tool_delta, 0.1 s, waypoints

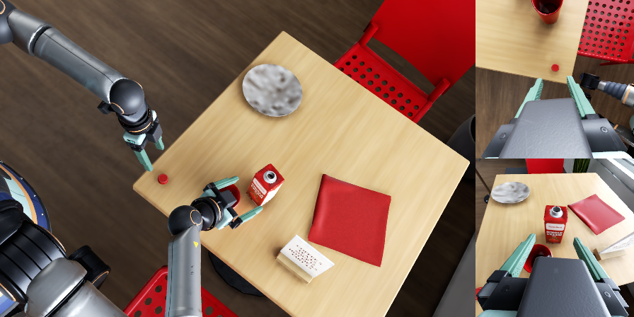R 190 1025 395, 63 58 51, 62 1 -78, 80. L -29 1026 480, 24 97 -8, -36 1 -93, 50. Camera 1145, 15 89 43, 99 -17 0

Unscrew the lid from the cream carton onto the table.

R501499464501500499500 L499500461499500499500
